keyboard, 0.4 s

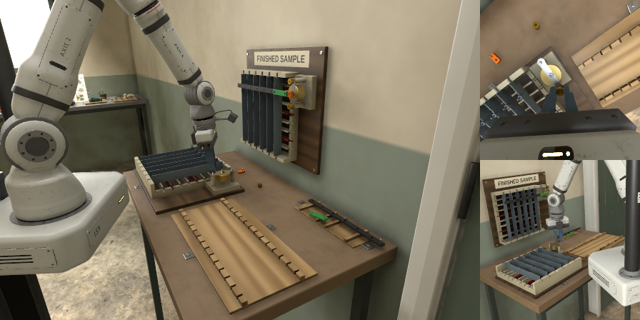R -97 332 865, 10 99 0, -4 0 -100, 14. Base. Camera 423, -1 34 94, 100 3 0

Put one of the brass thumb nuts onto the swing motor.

> f9 x14
